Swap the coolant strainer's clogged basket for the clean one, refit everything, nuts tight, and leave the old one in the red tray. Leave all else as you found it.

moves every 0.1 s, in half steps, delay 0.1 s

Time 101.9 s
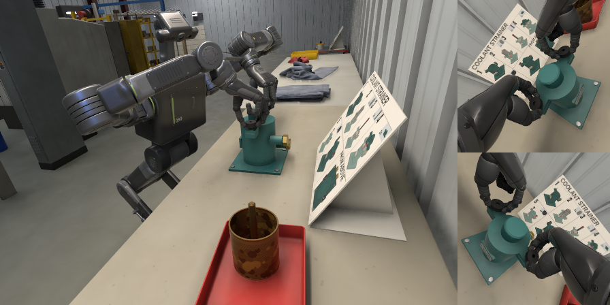C526 R509570434499600500600501500023t515527624i524564625m507566625r490540560l479540554e416539400 L521570470500600500443500582023t515472624i525435626m507434625r490460561l479461555e541526563

R498496501499576498500m499485494r500501497l500501498 L498498501500542500500
R498496501499576498500 L499498503500542500500r500499497l500499498
R498496501500578500500e536454527 L499498503498540501500
R498496501500578500500r500501498l500501498 L499498503498540501500
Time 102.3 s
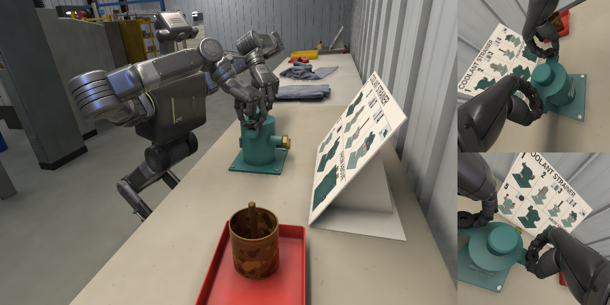C526 R509570434500600500586500448023t515528624i524564625m506566625r490541557l478541552e421531404 L522570470500600500469500595023t515472625i524435626m506435625r490459557l479460553e544532566

R498496501498576501500 L498498504500540500500r500499499l500499498
R498496501498576501500 L497498502500542500500
R498496501500572500500 L497498502500540500500e507520503
R497496502500546500500e533480526 L497496502500526500500r499499499
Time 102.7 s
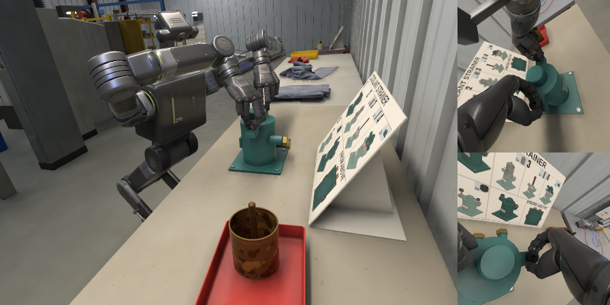C526 R509570434500600500548500412023t514527624i524564625m506566625r490542556l478542551e431524411 L522570470500600500497500600023t516472625i524434626m506434625r490459557l478459551e546537568

R497496502500518500500
R496496500
L497498502
hold
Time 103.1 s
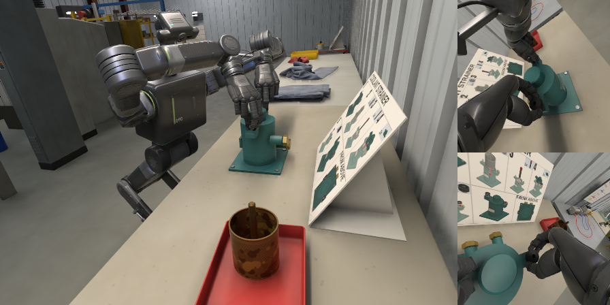C526 R509570434500600500540500408023t514528624i524564625m506566625r490542556l478542551e433523412 L522570470500600500501500600023t516472625i524434626m506435625r490458556l478459551e546537568

R496496500500512500500 L497498502500512500500
R497496502500532500500e521478525 L497498502500532500500
R497496502500536500500e523470533 L497496502500536500500
L497496502500522500500
R496496500500506500500
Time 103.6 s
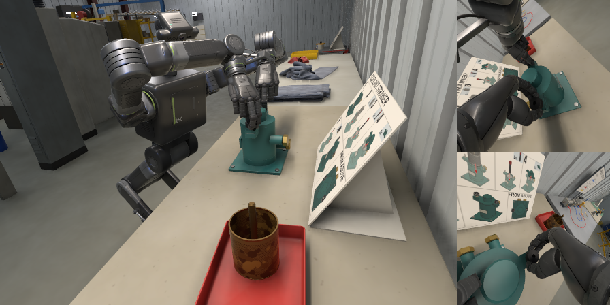C526 R509570434500600500523500403023t513528624i524564625m506566625r490542556l478542551e436518416 L522570470500600500519500598023t516472625i524434626m506435625r490458556l478459551e547540567

Rt506531488m499484493r499501500
Lt500469488m499515494r500499500
R496496500500504500500 L497498502500504500500
R497496502500522500500e512480523 L497498502500522500500
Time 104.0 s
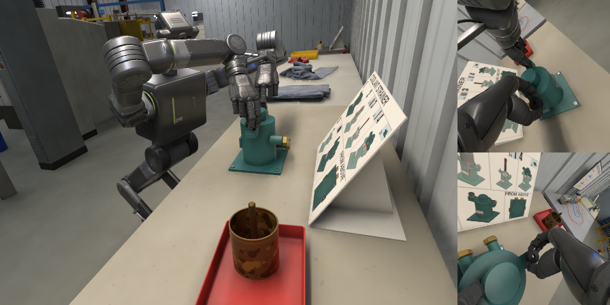C526 R509570434500600500522500403022t514528624i524564625m505566625r490543556l478542551e436518417 L522570470500600500521500598023t516472625i524434626m506435625r490457556l478459551e547541567

R497496502500538500500e521462544 L497498502500536500500
R497496502500530500500 L497496502500530500500
hold
hold
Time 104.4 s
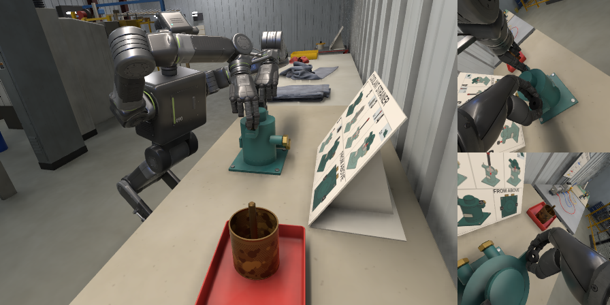C526 R509570434500600500504500400022t513528624i524564625m505566625r490543556l478542551e438513422 L522570470500600500538500592023t516472625i523434626m505435626r490457556l478459551e548543565

Rt508531488
hold
R494496502501512502500e508488516 L497498502500512500500
R494496502501532502500e518476536 L497498502500532500500
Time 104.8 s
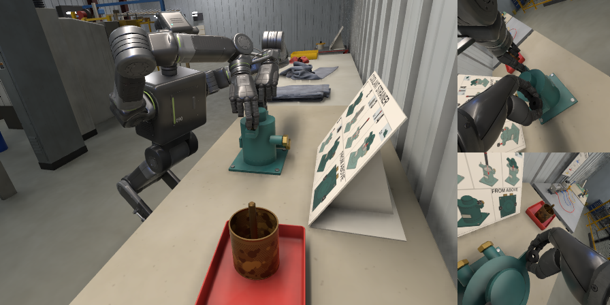C526 R509570434500600500503500400023t514528624i524564625m505566625r490543556l478542551e439513423 L522570470500600500539500592023t516472625i523434626m505435626r490457556l478459551e548544565

R497496502500536500500 L497496502500538500500t499469488i498518494
R497496502500522500500
R494496502500508500500
L497496502500502500500
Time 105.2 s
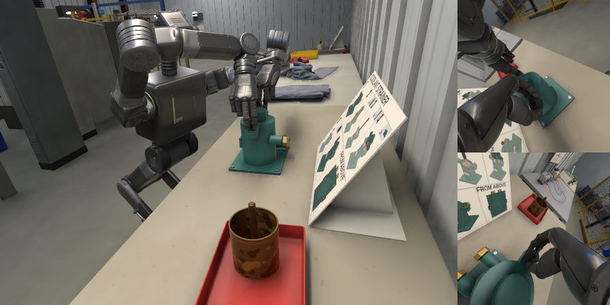C526 R509570434500600500485500401022t513528624i524564625m506566625r490543556l478542551e441510427 L522570470500600500555500583023t516472625i524434626m505435626r490457556l478459551e548546562

hold
hold
L497498502500522500500
Rt510531488i497483494 L497498502500540500500
